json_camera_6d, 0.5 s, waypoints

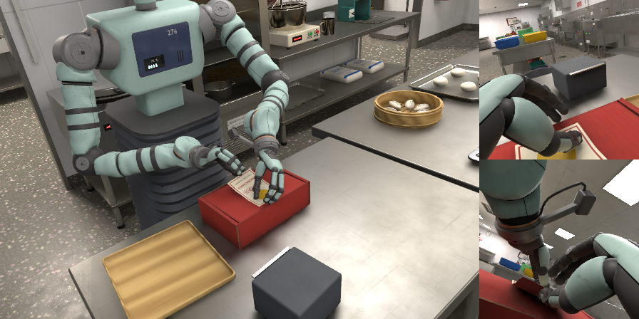R 0 32 945, 77 60 -23, 7 -44 -89, 15, tips 13 25 104, 18 53 105, 4 53 105. L 53 86 870, -29 96 -6, -59 -13 80, 24, tips 15 -22 104, 18 -59 105, 3 -58 105. Base. Camera 591, -10 -87 -49
{"right": {"position": [0.000, 0.032, 0.945], "rotation": [0.636, -0.669, 0.384, 0.072, -0.445, -0.893], "gripper": 0.015, "thumb": [0.013, 0.025, 0.104], "index": [0.018, 0.053, 0.105], "middle": [0.004, 0.053, 0.105]}, "left": {"position": [0.053, 0.086, 0.870], "rotation": [-0.753, -0.266, -0.601, -0.591, -0.127, 0.797], "gripper": 0.024, "thumb": [0.015, -0.022, 0.104], "index": [0.018, -0.059, 0.105], "middle": [0.003, -0.058, 0.105]}, "base": [0.000, 0.000, 0.000]}

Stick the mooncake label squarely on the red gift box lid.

{"right": {"position": [-0.013, 0.027, 0.953], "rotation": [0.636, -0.669, 0.384, 0.072, -0.444, -0.893], "gripper": 0.015, "thumb": [0.013, 0.026, 0.104], "index": [0.018, 0.053, 0.105], "middle": [0.004, 0.053, 0.105]}, "left": {"position": [0.047, 0.076, 0.867], "rotation": [-0.749, -0.259, -0.609, -0.596, -0.136, 0.791], "gripper": 0.028, "thumb": [0.010, -0.017, 0.104], "index": [0.018, -0.059, 0.105], "middle": [0.003, -0.058, 0.106]}, "base": [0.000, 0.000, 0.000]}
